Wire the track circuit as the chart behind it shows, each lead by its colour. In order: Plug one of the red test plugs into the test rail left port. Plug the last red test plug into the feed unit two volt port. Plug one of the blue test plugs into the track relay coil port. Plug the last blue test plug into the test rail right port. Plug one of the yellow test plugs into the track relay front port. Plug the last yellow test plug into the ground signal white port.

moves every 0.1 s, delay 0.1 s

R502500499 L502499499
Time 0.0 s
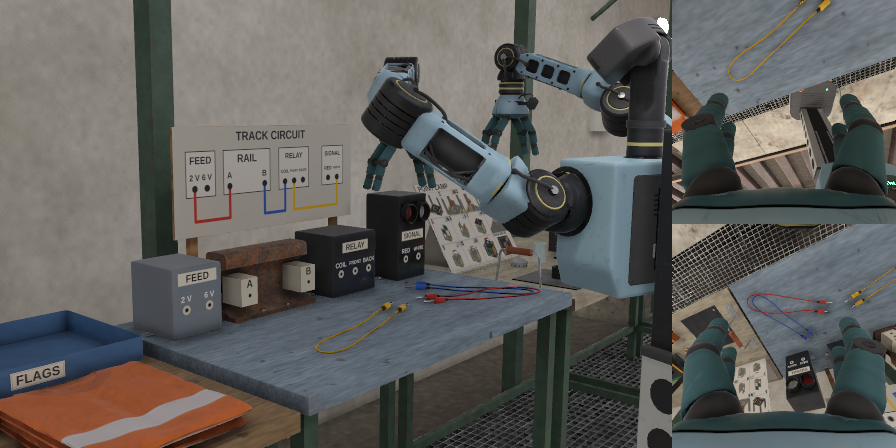C507 R605515713500600500410500456112t519434631i519566631m481566631r481434631e655490663 L532528638500600500589500545112t519566631i519434631m481434631r481566631e524492564

R502501499
R499505498498497502500
R494512497495494506500
R487520495491489511500
R480527492487484517500
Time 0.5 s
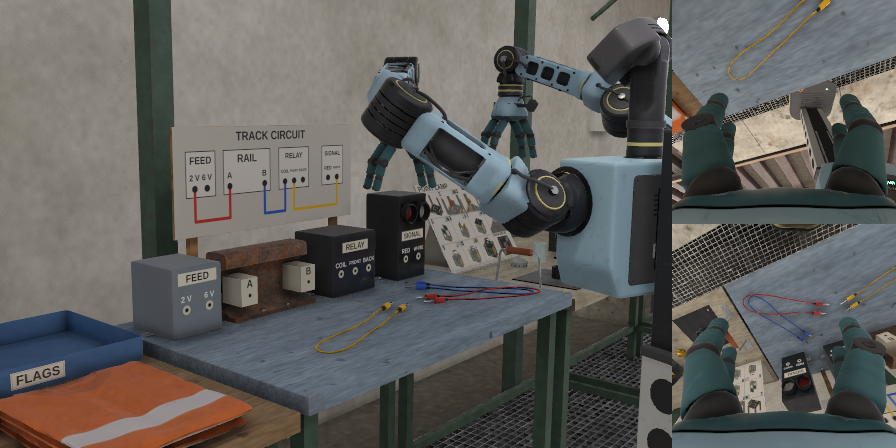C507 R602518712495600495413494451112t519434631i519566631m481566631r481434631e656491665 L532528638500600500589500545112t519566631i519434631m481434631r481566631e524492564

R473531487483480524500
R466530480480478532500 L501500500
R461523473478478540500
R460510467477479547500
R462492463476482555500e541529528
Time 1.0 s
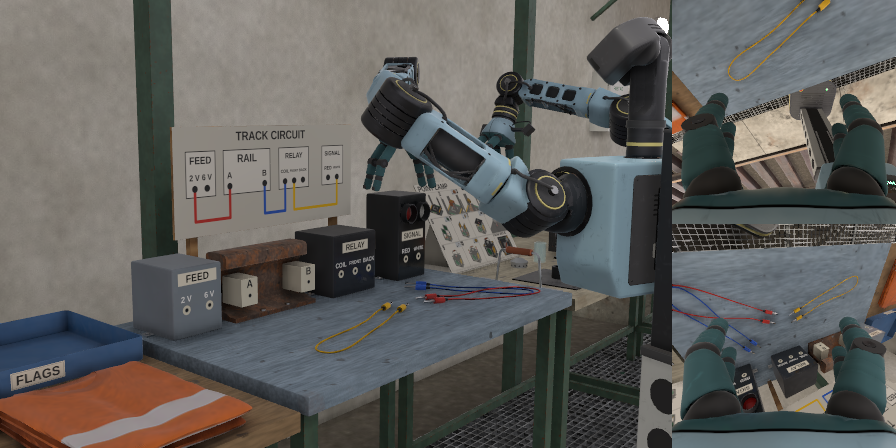C507 R587529703460584464444446437112t519434631i519566631m481566631r481434631e666498674 L532528638500600500589500545112t519566631i519434631m481434631r481566631e524492564

R469470464476488561500e548533527
R480447470476495566500e555537524
R497425482477505568500e563542520
R518408497477515567500e568546514
R535402514474525562500e567549507
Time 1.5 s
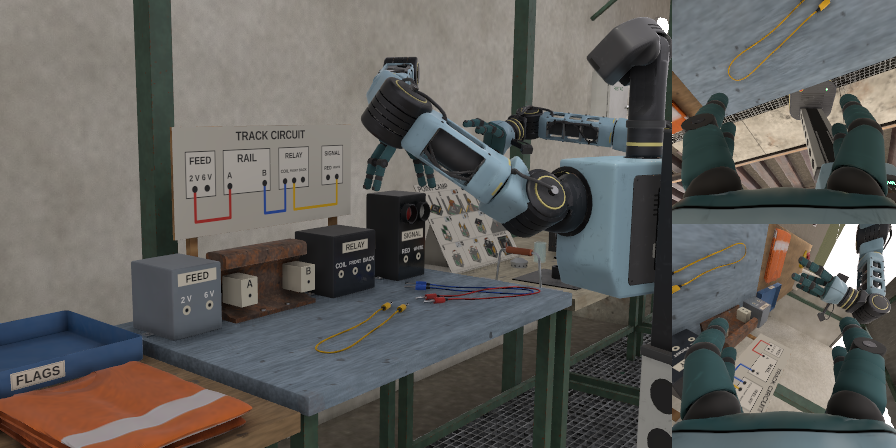C507 R578507692418511444517411458112t519434631i519566631m481566631r481434631e689512683 L532528638500600500589500545112t519566631i519434631m481434631r481566631e524492564

R541411533466533551500
R537436551456537536500
R530472564446536519500
R525510567441531504500
R525541558442525491500e521552490
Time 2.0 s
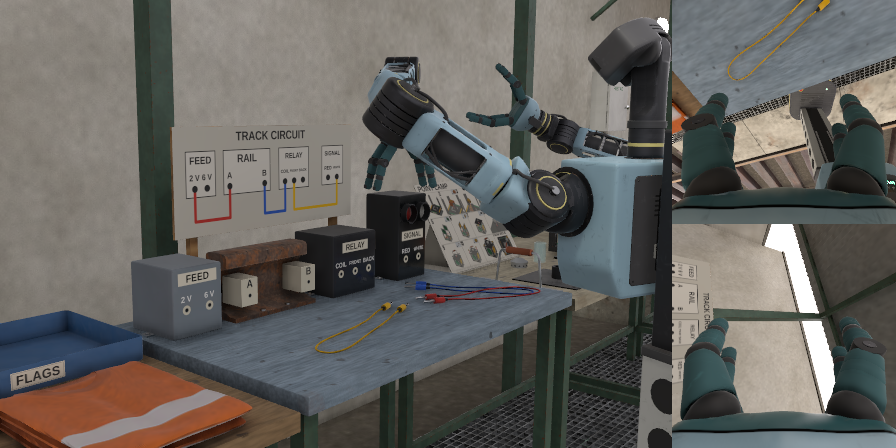C507 R591482713412452503548412494112t519434631i519566631m481566631r481434631e706532683 L532528638500600500589500545112t519566631i519434631m481434631r481566631e524492564

R531558542454523478500e523542487
R543557528476524465500e529525485
R559544519502525450500e535504484
R577532516524523438500e538487483
R591533511534517430500e543479478
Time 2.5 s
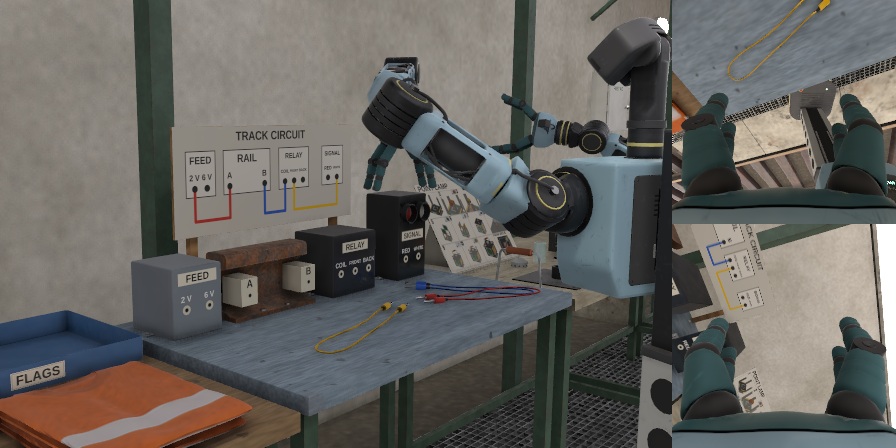C507 R610502728411501546504400508112t519434631i519566631m481566631r481434631e719541677 L532528638500600500589500545112t519566631i519434631m481434631r481566631e524492564

R597548505532507426500e548478471
R597565495525496426500e547479466
R593576485516487428500
R590576474509479433500
R586570465502474438500
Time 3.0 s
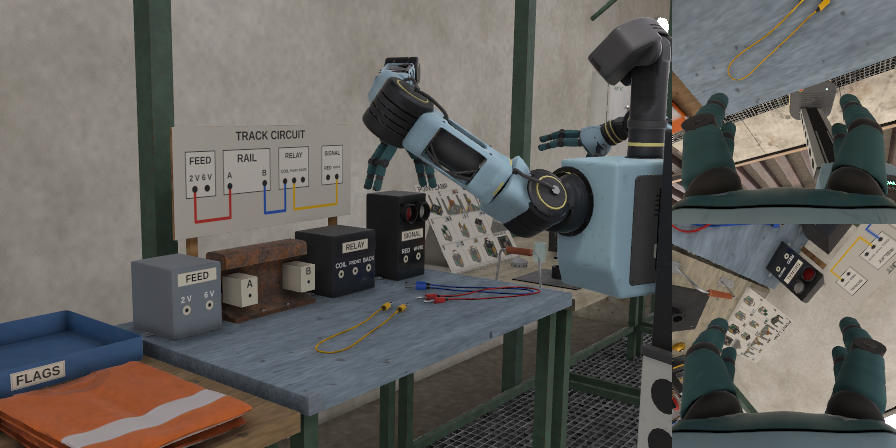C507 R648529726440559554421445473112t519434631i519566631m481566631r481434631e739532662 L532528638500600500589500545112t519566631i519434631m481434631r481566631e524492564

R582560458497470444500
R577550453492468450500
R570540450489467457500
R563530449486468463500e513477469
R555522451485470469500e509476472
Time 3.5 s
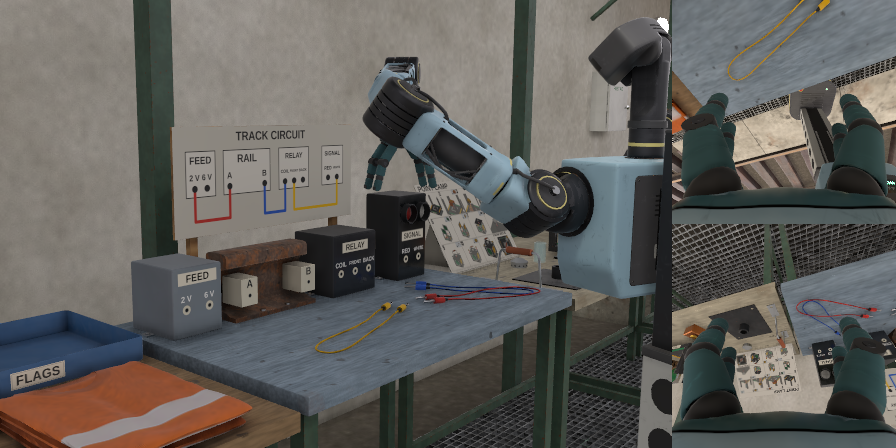C507 R679550707475592529422498438112t519434631i519566631m481566631r481434631e749522645 L532528638500600500589500545112t519566631i519434631m481434631r481566631e524492564

R547515454484472475500
R539510460485476480500
R532506465486480485500
R525503472489484489500e501488487
R518501480491488492500e500490492
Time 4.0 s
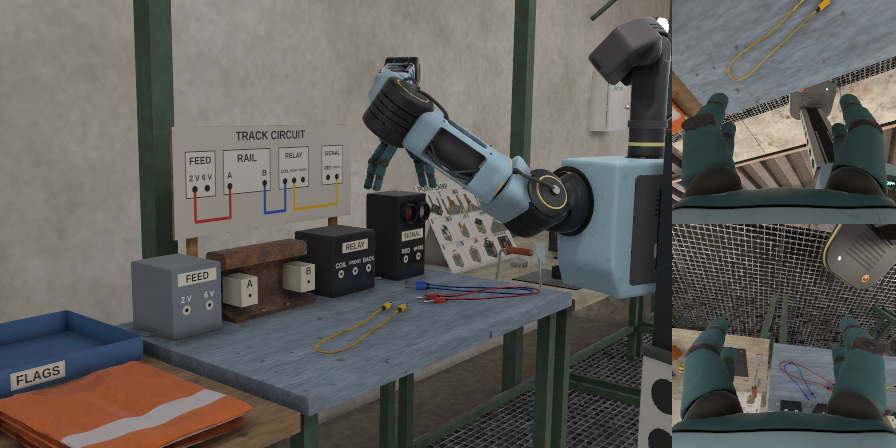C507 R695554691496600505447502415112t519434631i519566631m481566631r481434631e751515636 L532528638500600500589500545112t519566631i519434631m481434631r481566631e524492564

R511500487
hold
R502500497499499499500
hold
hold
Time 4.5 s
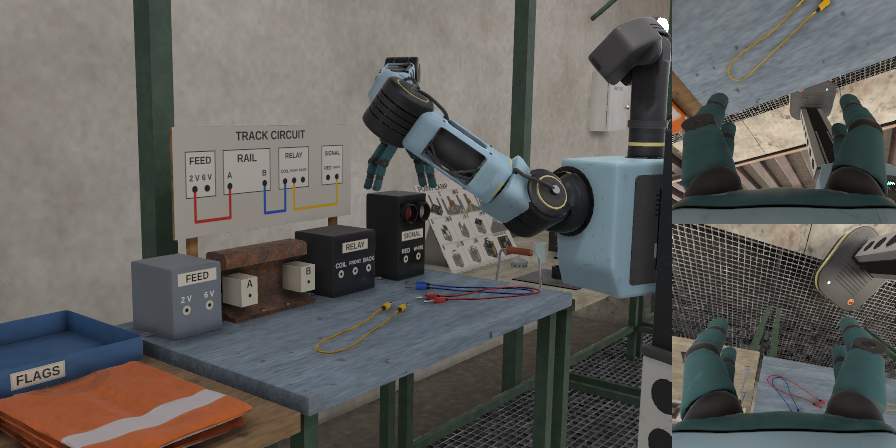C507 R698555688500600500453500412112t519434631i519566631m481566631r481434631e751513635 L532528638500600500589500545112t519566631i519434631m481434631r481566631e524492564

hold
hold
R500499498
hold
R501499498
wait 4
B505500503
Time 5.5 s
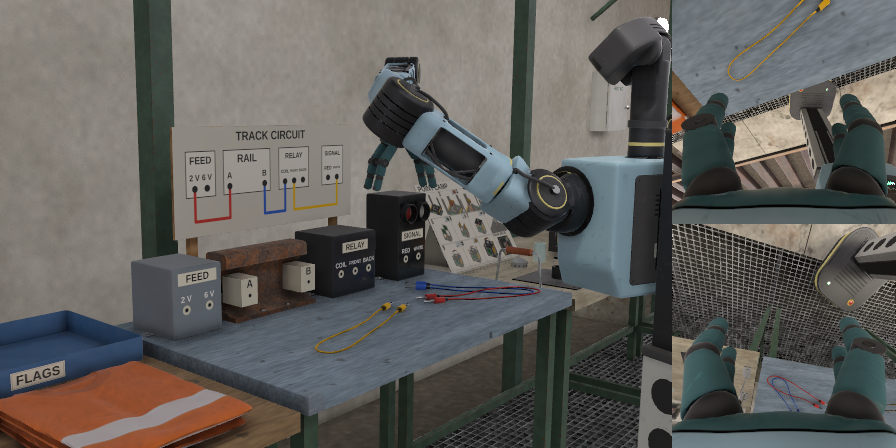C507 R698555687500600500453500412112t519434631i519566631m481566631r481434631e751513634 L532528638500600500589500545112t519566631i519434631m481434631r481566631e524492564

B514499509
B524499515
B532499520
B540499524
B547498529
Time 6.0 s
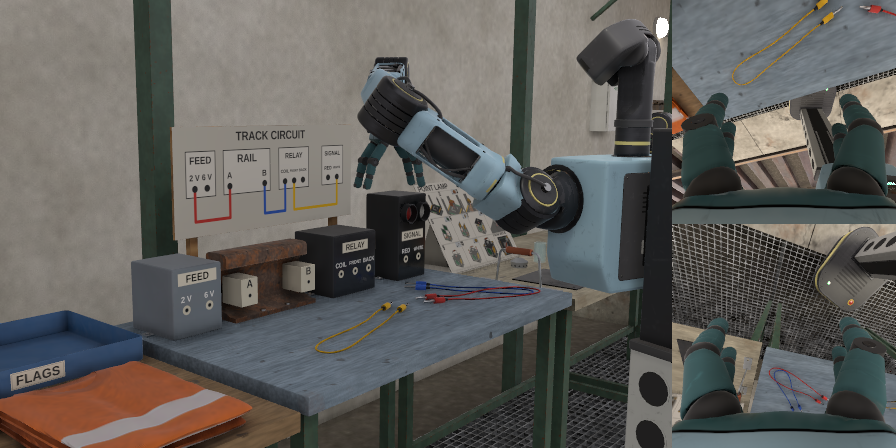C507 R686555703500600500458500409112t519434631i519566631m481566631r481434631e742513653 L523528644500600500587500550112t519566631i519434631m481434631r481566631e519492569

B552498533
B556499536
B559499538
B561499539
B561498538
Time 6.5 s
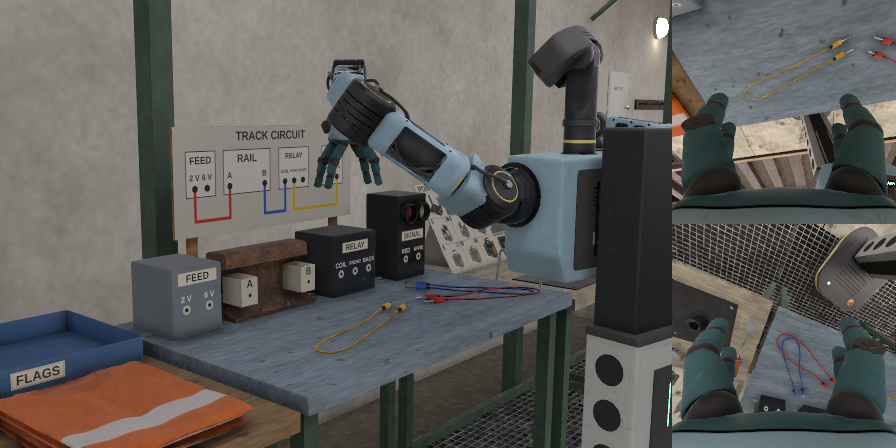C507 R654555735500600500470500405112t519434631i519566631m481566631r481434631e717513692 L501528654500600500579500561112t519566631i519434631m481434631r481566631e508492580

B559498537
B556499535
B552499533
B547499529
B540498525
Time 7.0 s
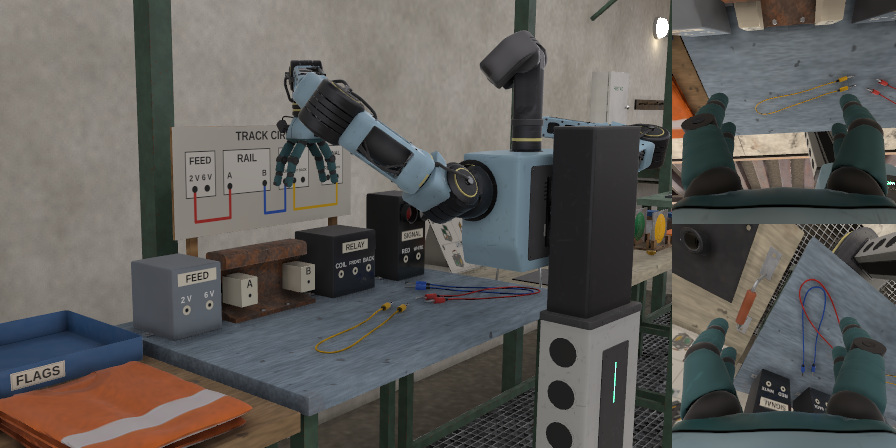C507 R620555761500600500483500402112t519434631i519566631m481566631r481434631e689513727 L479528662500600500571500571112t519566631i519434631m481434631r481566631e495492589

B532499520
B523499515
B514499509
hold
hold
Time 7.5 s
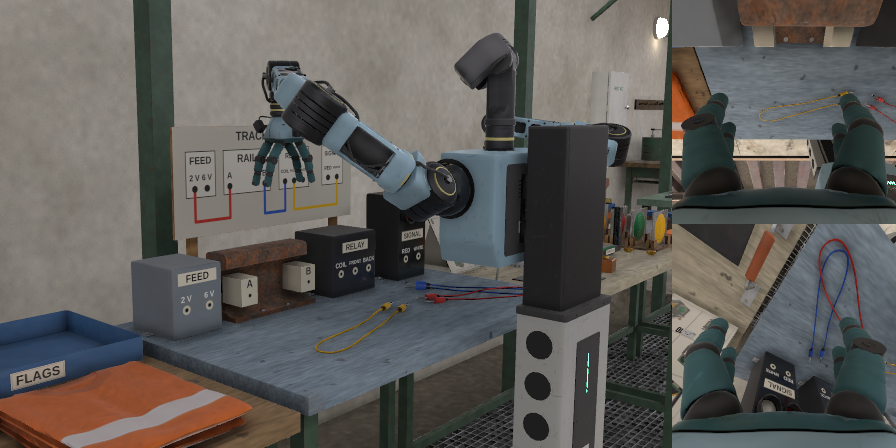C507 R607555769500600500487500401112t519434631i519566631m481566631r481434631e677512739 L470528664500600500567500574112t519566631i519434631m481434631r481566631e490492591

L503500499500501500500t500499500i500501500m500501500r500499500 B500500500
L509505504500505500500t500497501i500505502m500505502r500495502e496503504
L516512511500511500500t500489504i500517505m500517505r500483505e494506505
L528520518500518500500t500495500i500505500m500505500r500495500
L540524522500524500500
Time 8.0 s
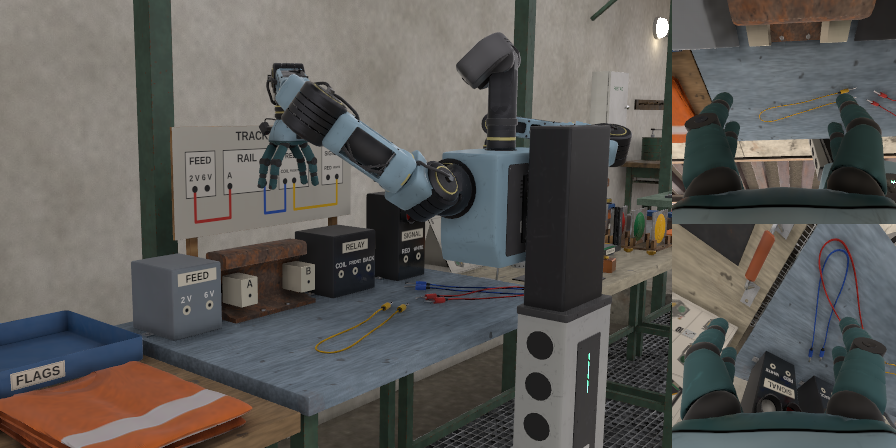C507 R607555769500600500487500401112t519434631i519566631m481566631r481434631e677513739 L475531666500600500574500567099t519559634i519444634m481444634r481556634e489493593

L549528525500528500500
L554532528501532499500t500498499i500500498m500500498r500500498
L556535530501534499500t500496499i500502499m500502499r500497499
L557536532501534499500i500504500m500504500e497494534
L557535532500535499500t500496500i500504500m500504500r500496500e499492540
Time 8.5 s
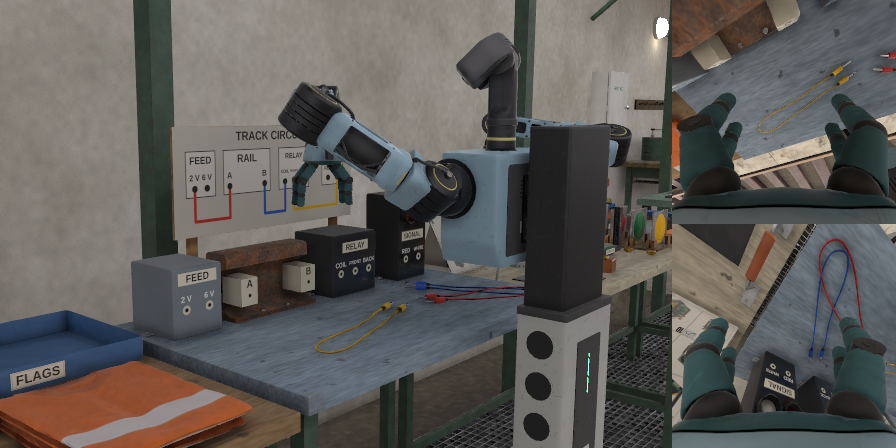C507 R607555769500600500487500401112t519434631i519566631m481566631r481434631e677513739 L496544678499600500595501530097t519556631i519443631m481443631r481557631e487492602

L558535531501535499500t500495500i500505500m500505500r500495500e501493545
L558535531501535499500t500494500r500495500e502496549
L558535531501535499500t500495500i500504500m500504500r500495500e504499553
L558536531501535499500t500495500i500504500m500504500r500495500e507502557
L558536531501535499500t500494500i500510500m500510500r500495500e511505560
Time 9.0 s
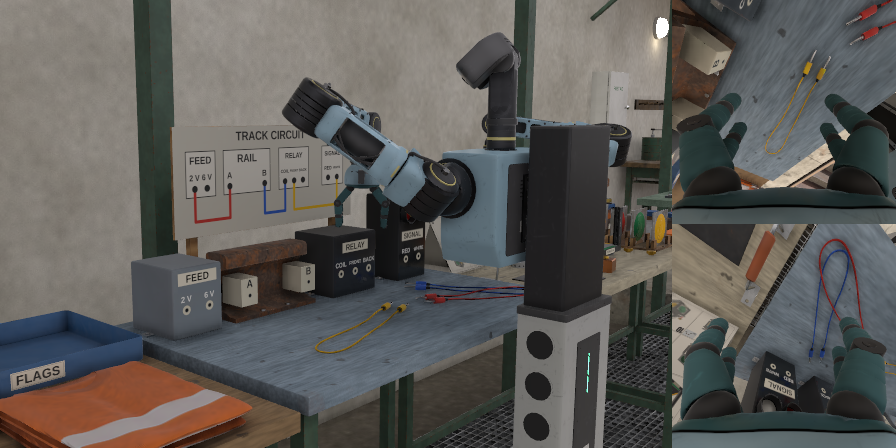C507 R607555769500600500487500401112t519434631i519566631m481566631r481434631e677513739 L519558691499600499598501481084t519549631i519449631m481449631r481551631e488490623

L558536532501535499500i500504500m500504500r500495500e514509561
L558535532501534499500t500495500i500509500m500509500r500495500e518512562
L558535531501534499500t500495500i500504500m500504500r500495500e522516561
L557535531501535499500t500495500i500504500m500504500r500495500e527519560
L557535531501535499500t500495500i500504500m500504500r500495500e530523557
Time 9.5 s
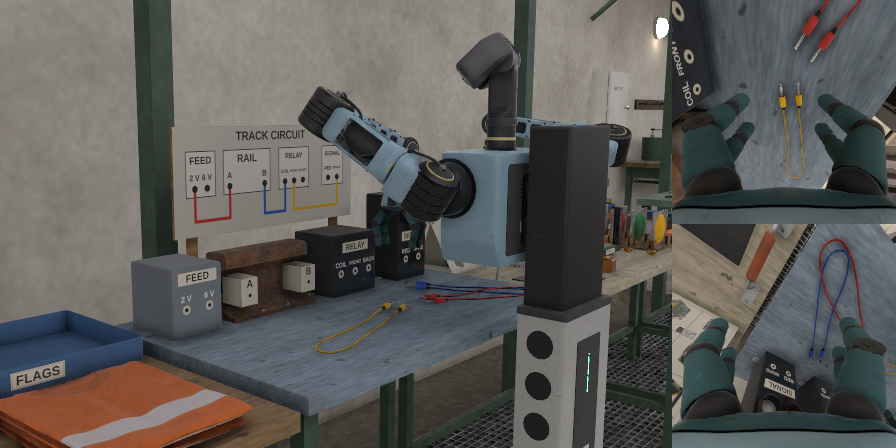C507 R607555769500600500487500401112t519434631i519566631m481566631r481434631e677513739 L542572705499600499578500438068t519541631i519457631m481457631r481544631e496495648

L555534530501534499500t500495500i500504500m500504500r500495500e533525553
L551531528501530499500t500495500i500504500m500504500r500495500e533525546
L545527524501527499500t500495500i500510500m500510500r500490500e531523537
L535522519501521499500t500495500i500505500m500505500r500495500
L526516514501516499500t500496500i500505500m500505500r500495500
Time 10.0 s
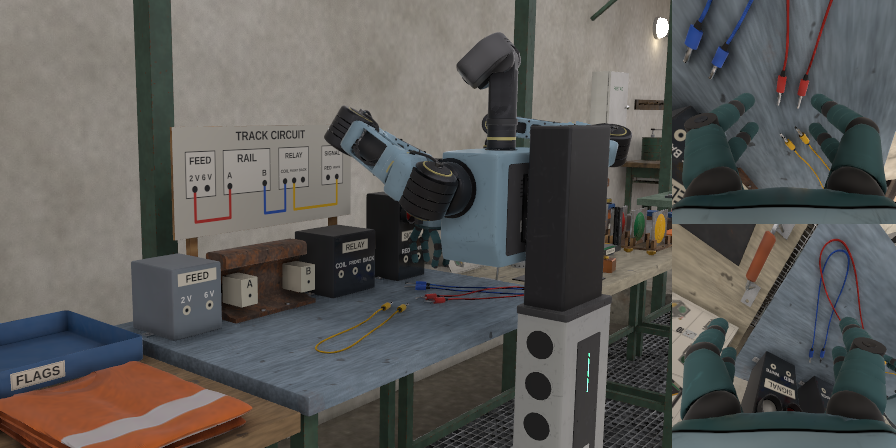C507 R608555769500600500487500401112t519434631i519566631m481566631r481434631e677513739 L561585716499600499547499412053t519534631i519465631m481465631r481535631e509504666

L516510508502510500500i500504500m500504500r500496500
Lt500490498i500516497m500516497r500484497
L503501500501502500500t500496499i500506499m500506499r500494499
Lt500501500i500499500m500499500r500501500
Li500494501m500494501r500506501
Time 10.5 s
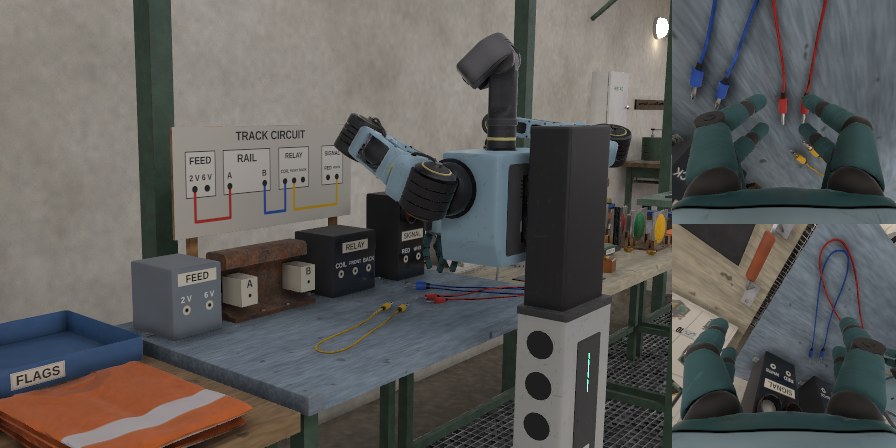C507 R607555769500600500487500401112t519434631i519566631m481566631r481434631e677513739 L565587718499600500539500408038t519528630i519474630m481474630r481526630e512507669

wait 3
L500499498
hold
hold
L500503498t500498500i500504500m500504500r500496500
L499508499t500491499i500515497m500515497r500485497
L500513499t500496500i500505500m500505500r500495500
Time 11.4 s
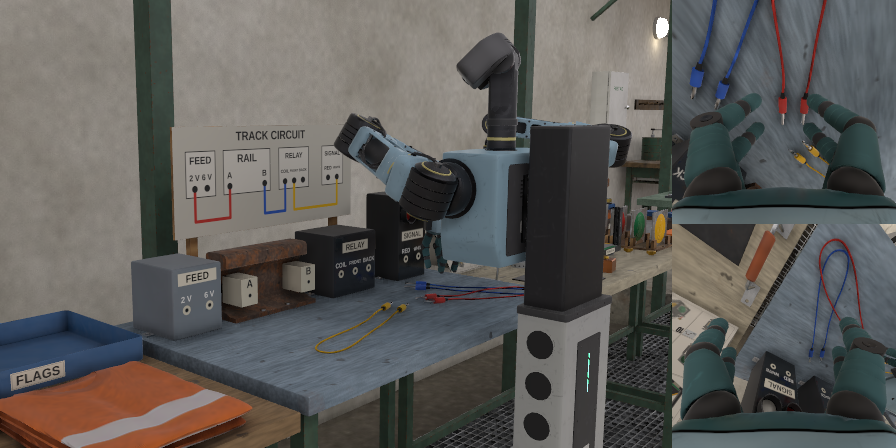C507 R608555769500600500487500401112t519434631i519566631m481566631r481434631e677513739 L565588718500600500539500408044t519530631i519470631m481470631r481530631e512507669

L500516499t500496500i500505500m500505500r500496500
L500519499i500501501m500501501r500500501
L500520499t500492498i500512497m500512497r500488497
L500521499t500497500i500502500m500502500r500497500
L500520499t500497501r500499501
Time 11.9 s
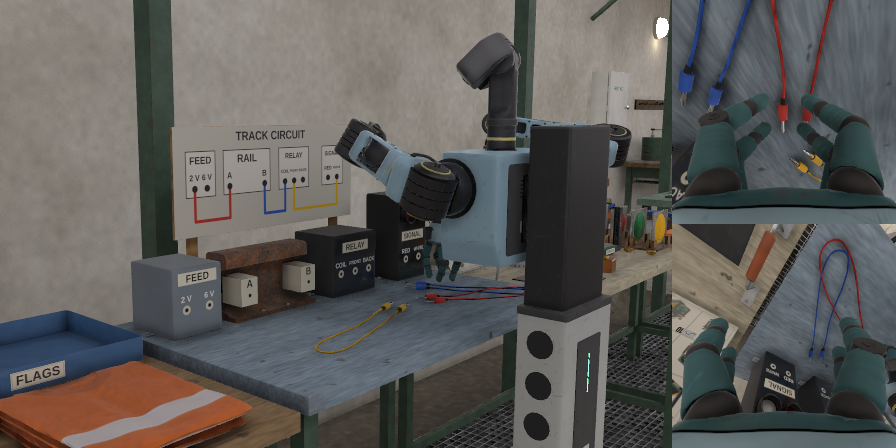C507 R607555769500600500487500401112t519434631i519566631m481566631r481434631e677513739 L565595718500600500539500408024t519522630i519481630m481481630r481519630e513511671

L499517499t500494499i500510497m500510497r500491498
L500515499501500499500t500484494i500525489m500525489r500476489e503505503
L500515499t500500501i500498501m500498501r500502501
L500515499t500505502
L500514499
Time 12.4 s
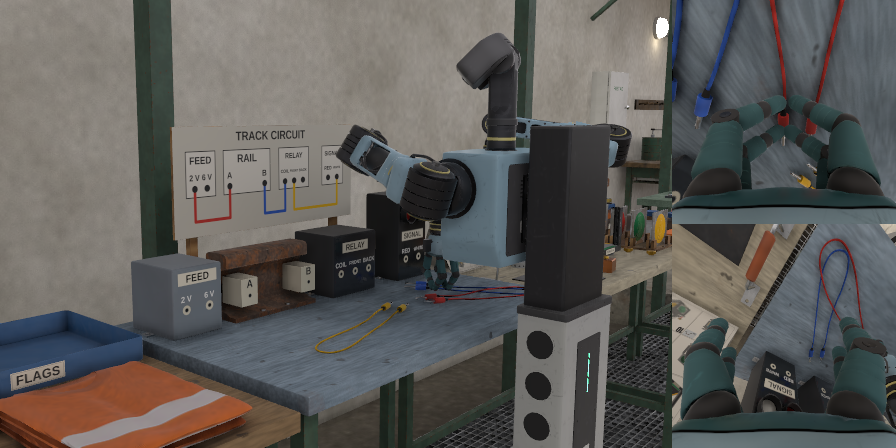C507 R607555769500600500487500401112t519434631i519566631m481566631r481434631e677513739 L565602718500600500539500408005t519514629i519493627m481491627r481509627e514514673

L500511499e499510502
Le499510502
hold
hold
Lr500501500
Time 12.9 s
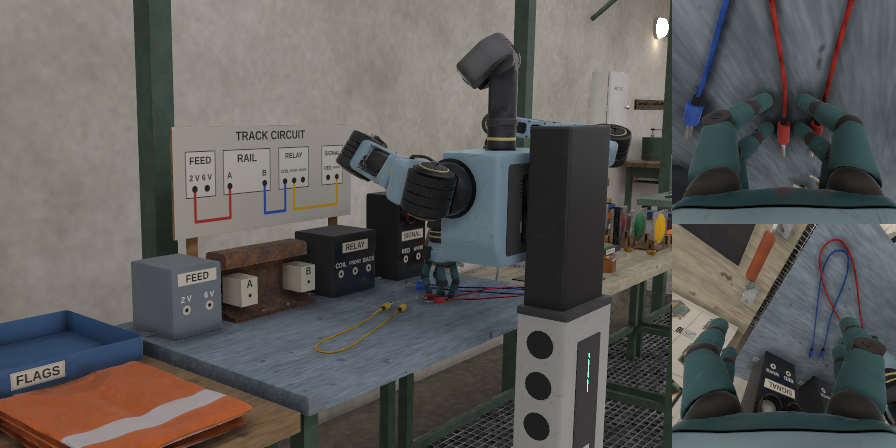C507 R607555769500600500487500401112t519434631i519566631m481566631r481434631e677513739 L565605718500600500539500408024t519520631i519480631m481480631r481520631e513516673

Lm500499500
Lr500502500
L500501498t500496500i500505500m500504500r500496500
L500502498
Lt500496500
Lt500499500i500501500m500501500r500499500
Lt500492497i500513495m500513495r500486495
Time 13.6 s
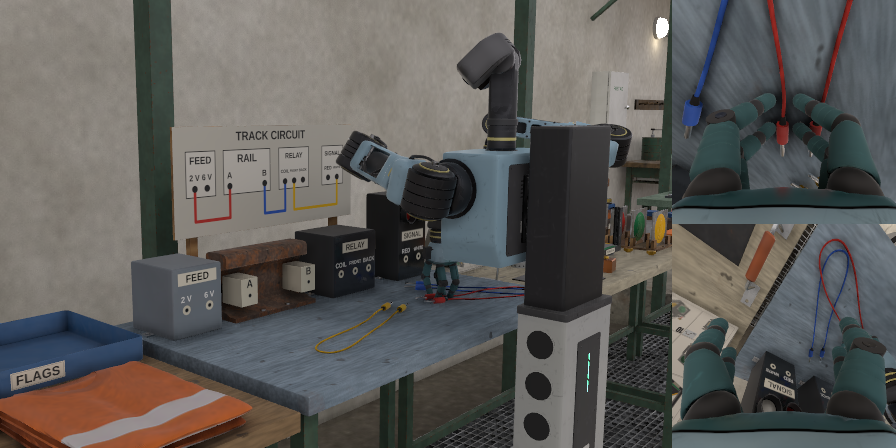C507 R608555769500600500487500401112t519434631i519566631m481566631r481434631e676513739 L565605718500600500539500408016t519516631i519484631m481483631r481518631e513516673

Lt500481491i500528485m500529485r500470485
Lt500472484i500540472m500541472r500458472
Lt500476485i500534473m500540470r500459470
Lt500480488i500529478m500537473r500462473
hold
Lt500479487i500530476m500539471r500461471
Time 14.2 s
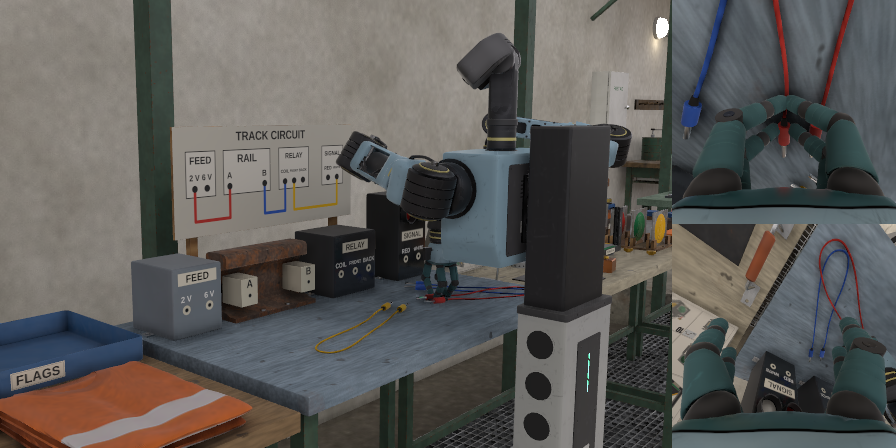C507 R608555769500600500487500401112t519434631i519566631m481566631r481434631e676513739 L565606718500600500539500408000t519507627i519497626m481489629r481512629e513517673

Lm500539470r500460470
Li500530475
Lt500478487
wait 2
L499489498i500531475
L497477497500501500500t500478486m500540470
L490462492500503500500
L482455484500506500500
L470455474500511500500
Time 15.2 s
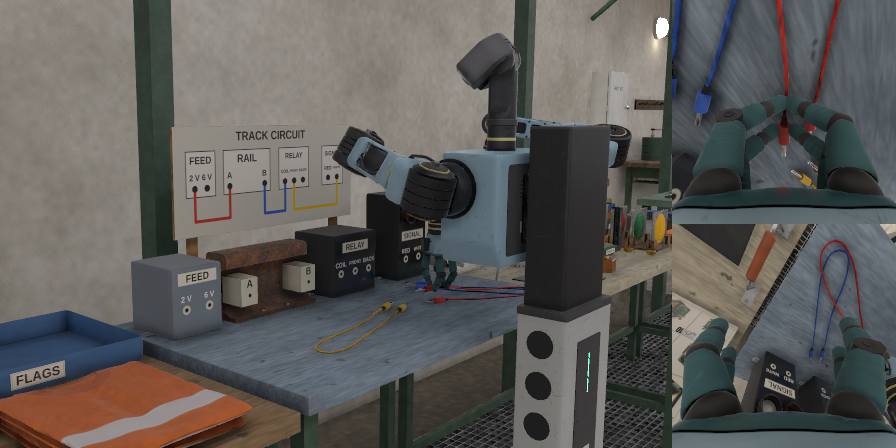C507 R608555770500600500487500401112t519434631i519566631m481566631r481434631e677513739 L563596716500600500536500407000t519507627i519497626m481489629r481512629e509512669

L459459465500515501500m500540469e461474460
L451467459500518501500r500460469e457478452
L446475454499519501500e457484446
L444484452499520500500e457492440
L443491451499521500500e460498436
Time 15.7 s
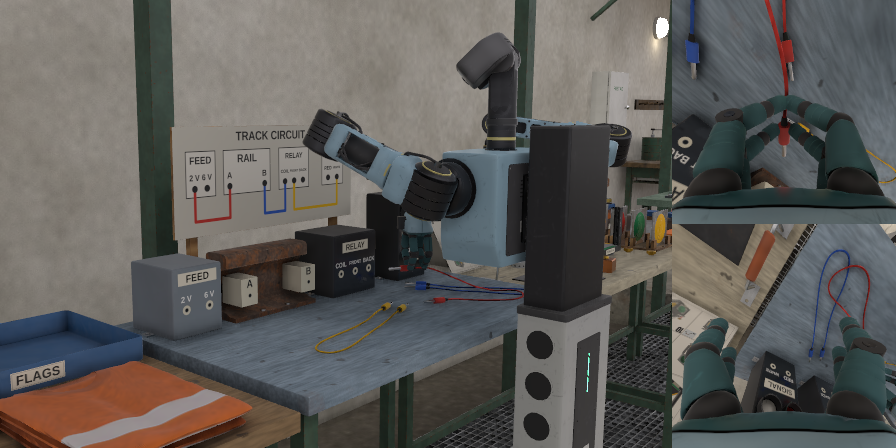C507 R607555769500600500487500401112t519434631i519566631m481566631r481434631e677513739 L544583701500600501514501401000t519507627i519497626m481489629r481512629e492503650

L442496451499521501500e464503432
L442498450499521501500e470507429
L442500450499521501500e476511425
L442500450499521501500e482514422
L442500450499522501500e489519420
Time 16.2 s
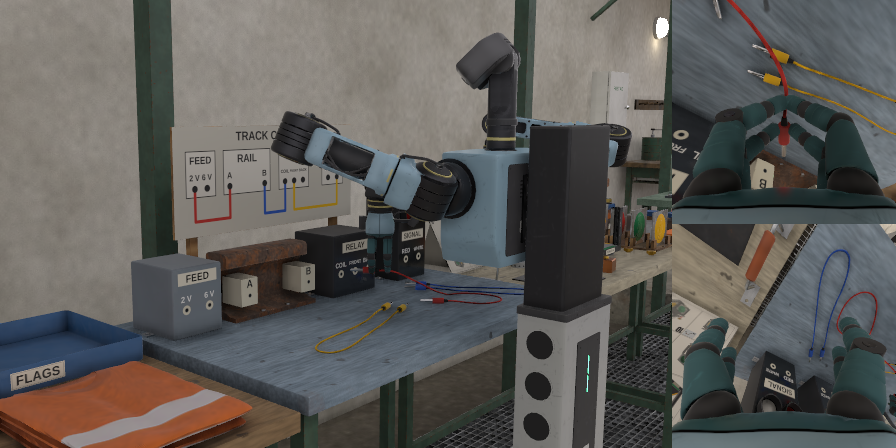C507 R607555769500600500487500401112t519434631i519566631m481566631r481434631e677513739 L520582682500600502484502401000t519507627i519497626m481489629r481512629e479506620

L442500450499522501500e497521420
L442501449499521501500
L442501450499521501500
L442503450499521501500
L442504451499521501500
